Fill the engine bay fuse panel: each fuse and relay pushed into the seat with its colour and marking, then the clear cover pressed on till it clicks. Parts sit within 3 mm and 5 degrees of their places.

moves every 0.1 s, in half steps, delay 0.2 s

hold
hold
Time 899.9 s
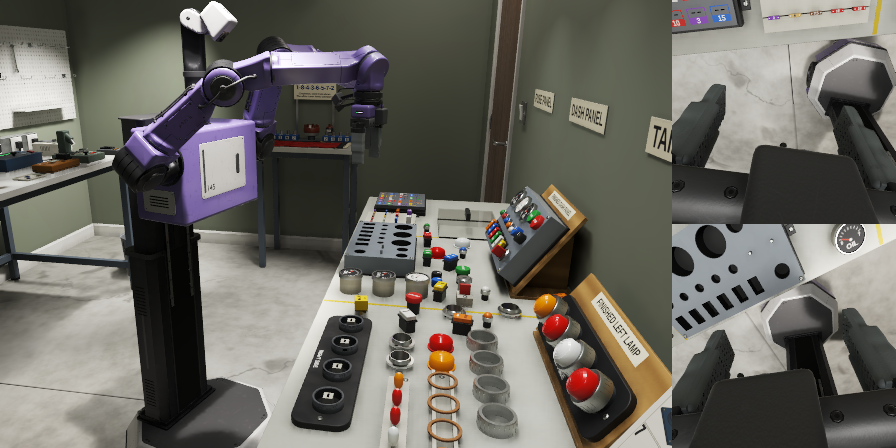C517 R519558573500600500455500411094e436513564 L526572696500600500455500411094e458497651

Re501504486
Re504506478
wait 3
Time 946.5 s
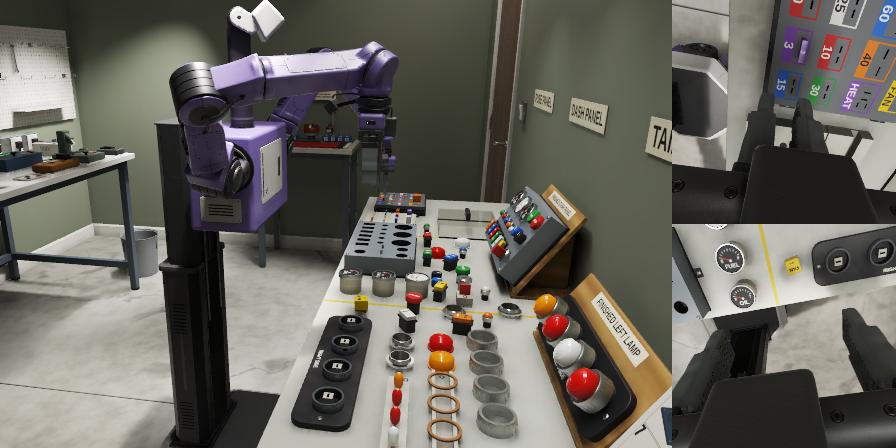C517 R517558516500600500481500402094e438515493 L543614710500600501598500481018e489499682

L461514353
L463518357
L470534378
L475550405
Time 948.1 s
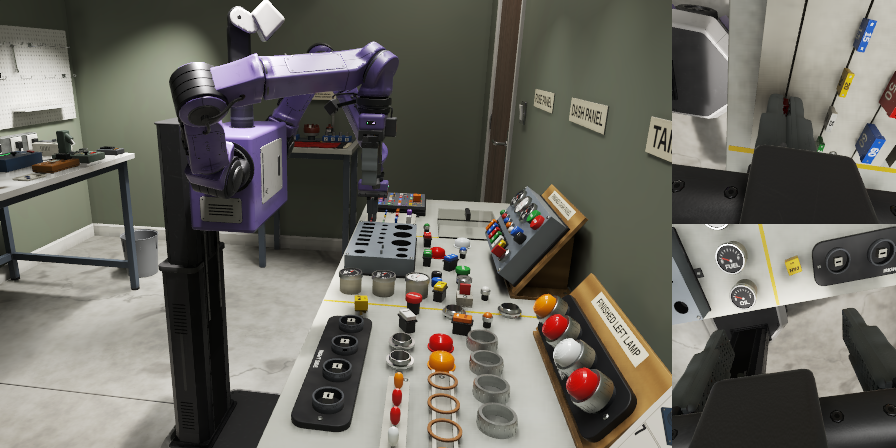C517 R517558516500600500481500402094e438515493 L533626673500600500598500481004e490499665

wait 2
L500496500
L500486500
L502472504
L510454524
L523444551
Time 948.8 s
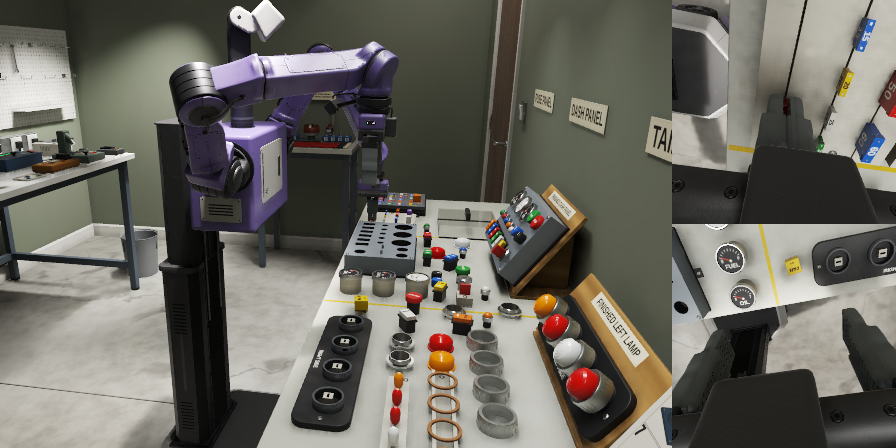C517 R518558516500600500481500402094e438515493 L533625672500600500598500481004e489498664

L538448584
L548462613
L557476628
L559486638
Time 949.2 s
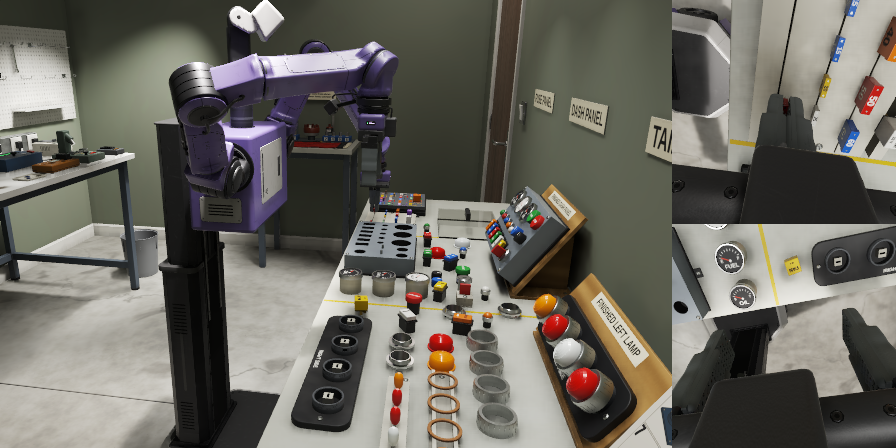C517 R517558516500600500481500402094e438515493 L537617680500600500598500482004e486497669

L560494640
L560500640
L560508640e543546581
L558514635
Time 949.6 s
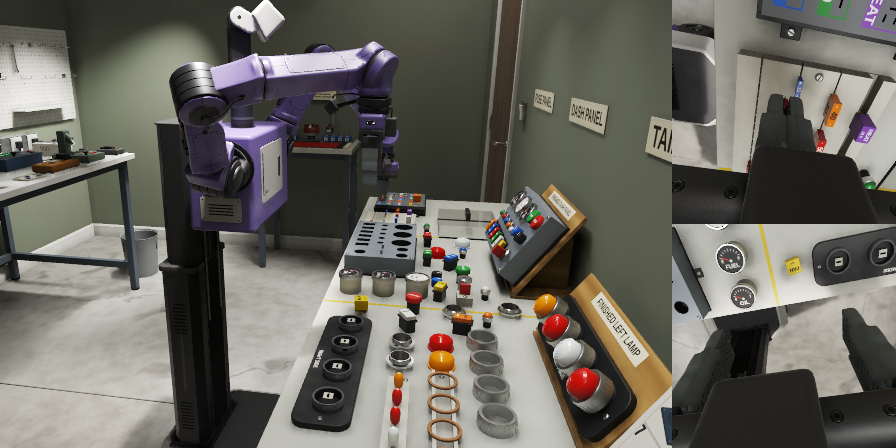C517 R518558516500600500481500402094e438515493 L545614698500600499598500481004e490499678

L547522611
L534526582
L521520548
L509512522
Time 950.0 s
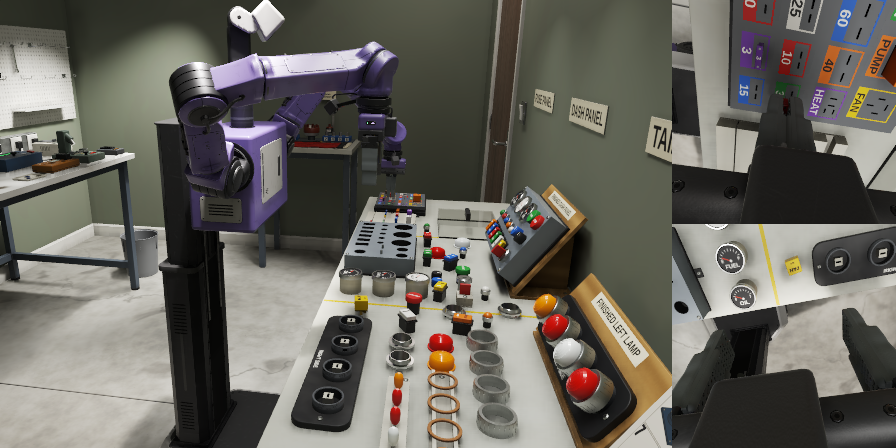C517 R518558516500600500481500402094e438515493 L555617721499600499598500481004e498508692

hold
hold
hold
hold
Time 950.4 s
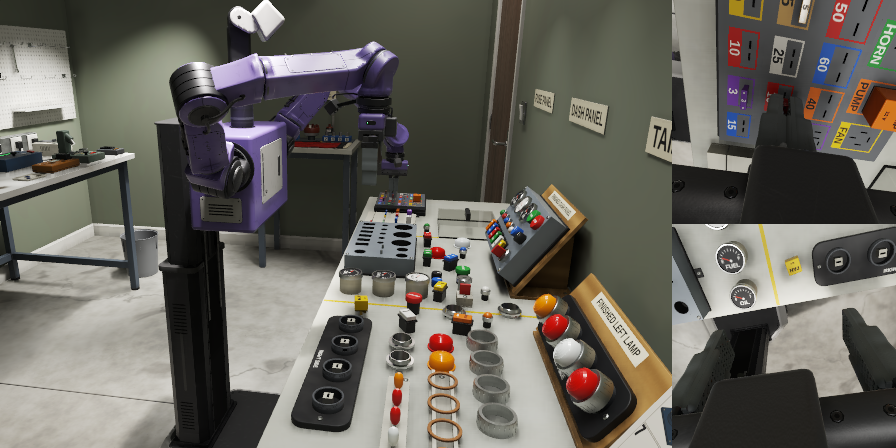C517 R517558516500600500481500402094e438515493 L557619725500600500598500481004e500510694

L500504500
L499506498
L501510497
L499512498
L500516500
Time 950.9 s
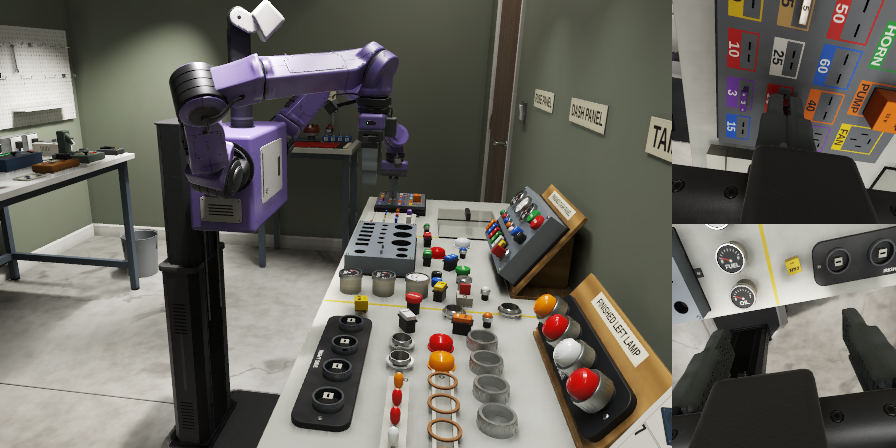C517 R517558516500600500481500402094e438515493 L557619725500600500598500481004e500511694

L500520500
L500524500
L500530500
L500536500
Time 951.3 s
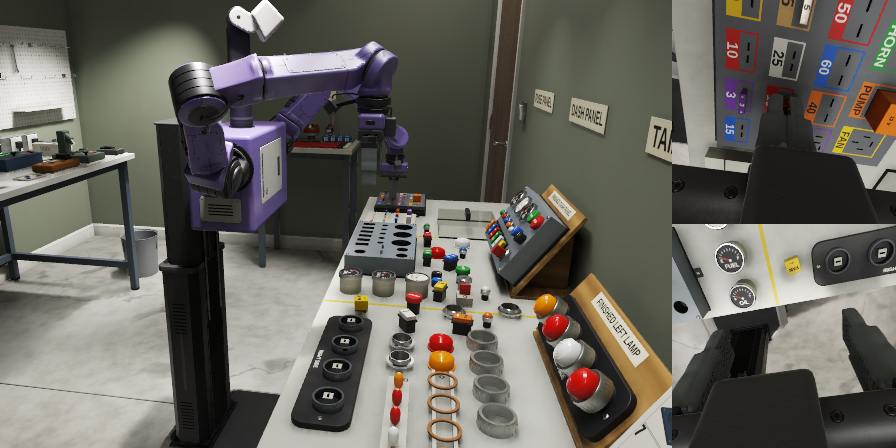C517 R517558516500600500481500402094e438515493 L557620725501600501598500482004e501511694

L500542500
L500542500
L500534500
L500514500
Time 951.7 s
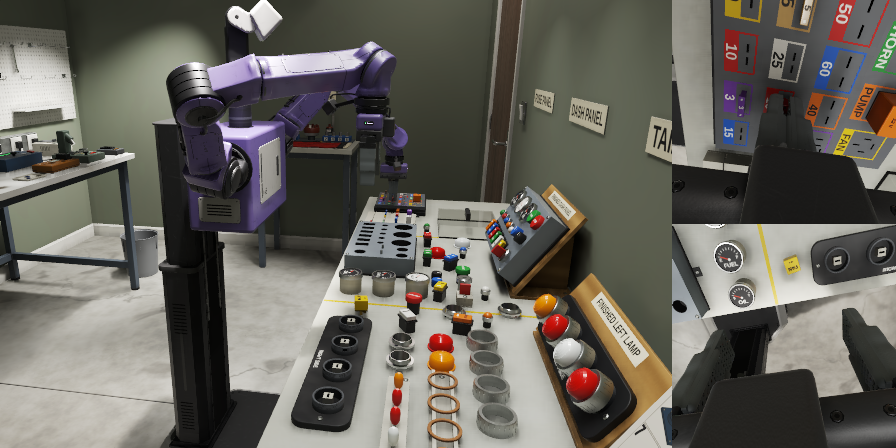C517 R517558515500600500481501402094e438515493 L557622725501600501598499482004e502512694

L500498500
L500494500
hold
hold
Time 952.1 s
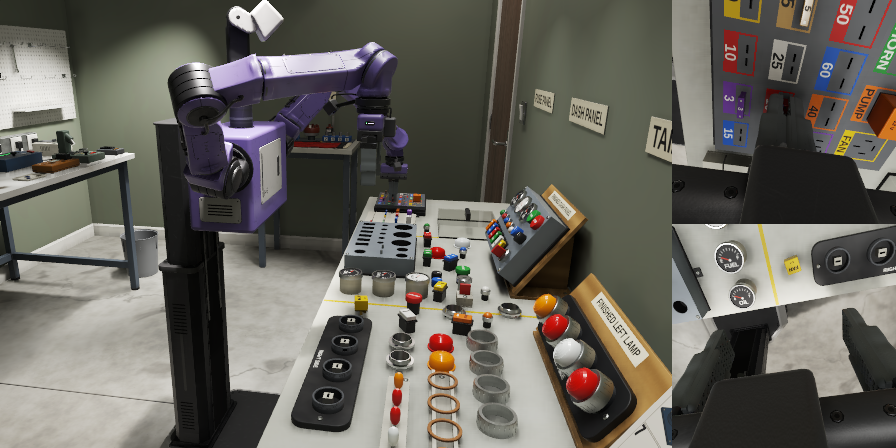C517 R517558516500600500481500402094e438516493 L557622725500600500598500482004e501512694

hold
hold
L500496500500500500514
L500498500
hold
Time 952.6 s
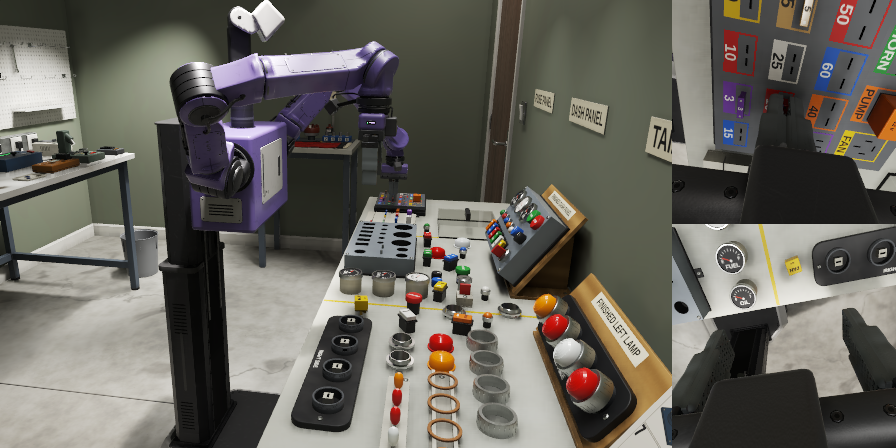C517 R518558516500600500481500402094e438515493 L557622725500600500598500482004e501512694

L500500500
L500488500
L498474496
L488464473
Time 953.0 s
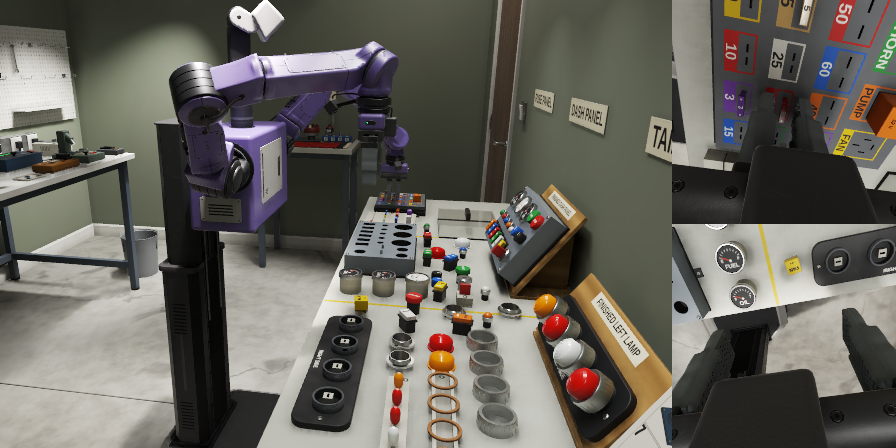C517 R518558516500600500481500402094e438515493 L557621725500600500598500482018e501511694

L476462442
L462470411
L455476390
L450484379
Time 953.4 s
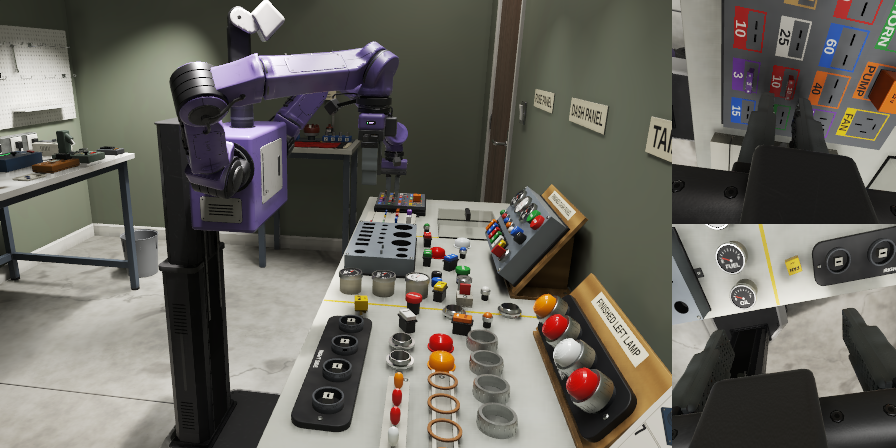C517 R517558516500600500481500402094e438515493 L554616718500600500598500482018e497506689

L447490374
L444496373
L445502371e459470436
L445506371
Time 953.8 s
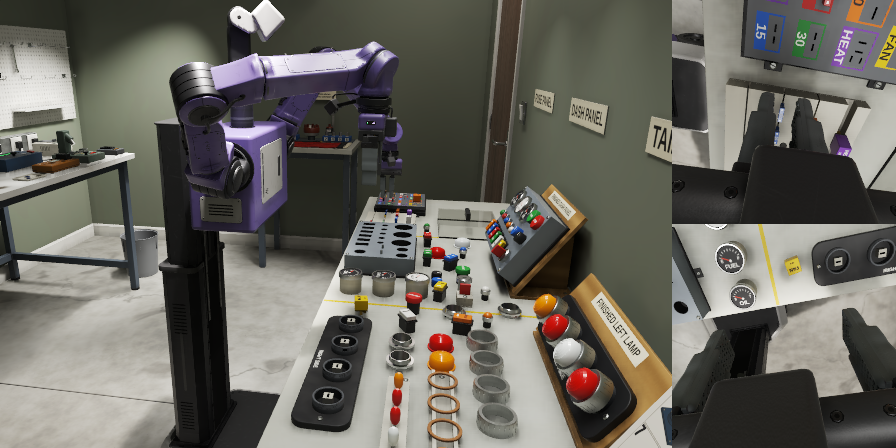C517 R518558516500600500481500402094e438515493 L546614699500600500598500482018e491499677

L446512372
L444516373
L447520379
L457534396
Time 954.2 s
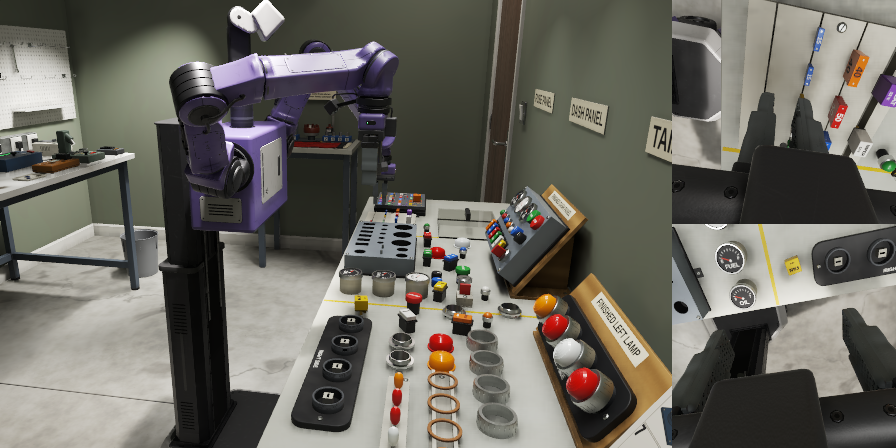C517 R517558516500600500481500402094e438515493 L538615679500600501598500482018e485496667

L468550422
L479556452
L490552476
L495536491
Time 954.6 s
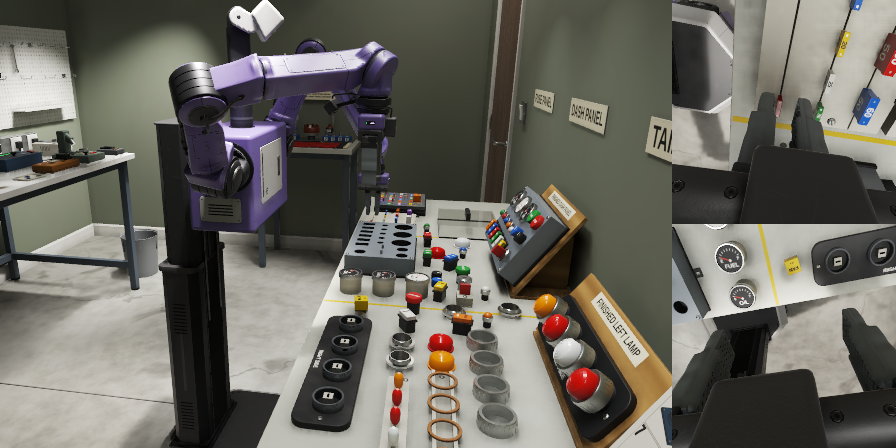C517 R517558516500600500481500402094e438515493 L532620666500600501598500482018e484496660

hold
hold
L500502500
hold
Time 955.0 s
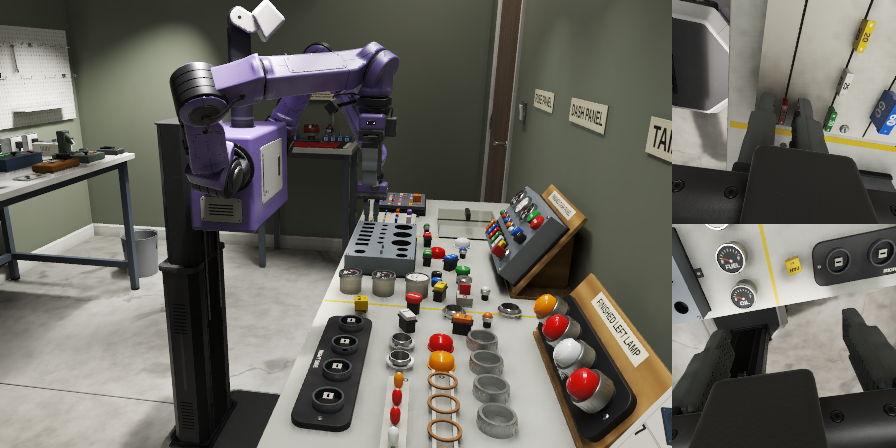C517 R518558516500600500481500402094e438515493 L531626664500600500598500482018e489499659

hold
L500500500500500500482
L500500500
hold
hold
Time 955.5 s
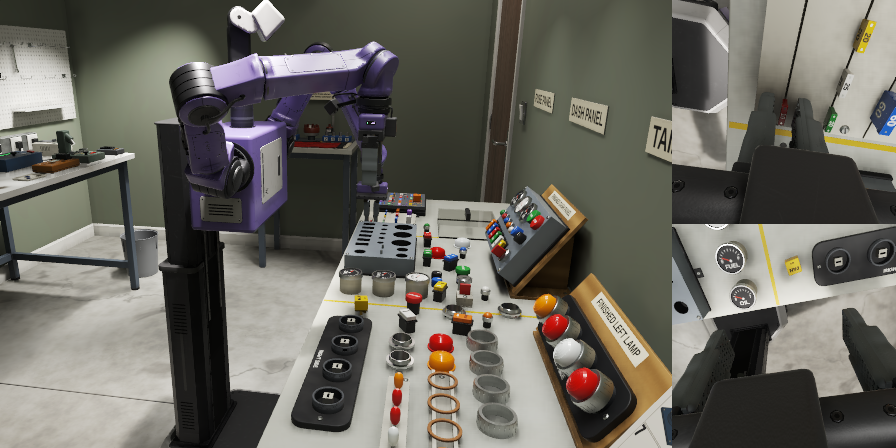C517 R518558516500600500481500402094e438515493 L532626664500600500598500482004e489499660

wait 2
L500496500
L500484500
L501470502
L503448510
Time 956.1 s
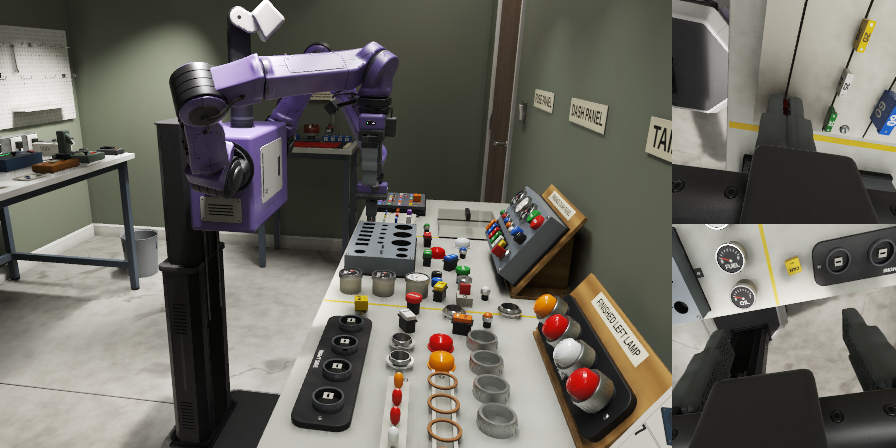C517 R518558516500600500481500402094e438515493 L532625664500600500598500482004e489499660

L507430526
L515436558
L522450593
L528470617500500500500
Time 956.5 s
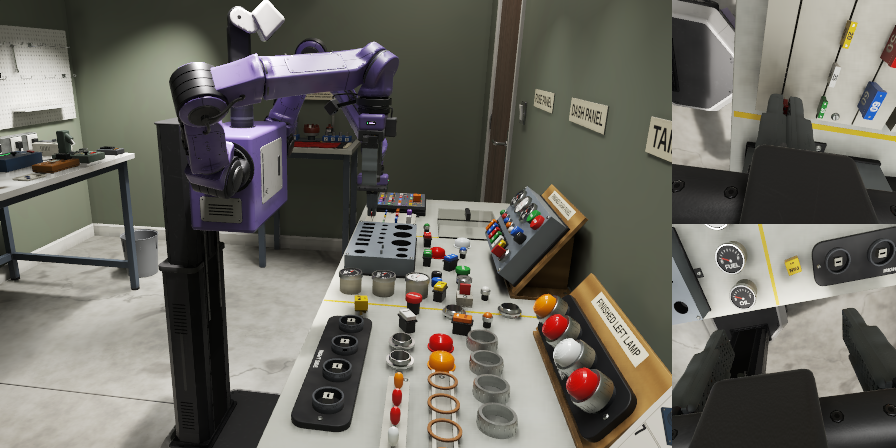C517 R518558516500600500481500402094e438515493 L532618666500600500598500482004e483496660

L532480630
L534486633
L533490636
L533492636
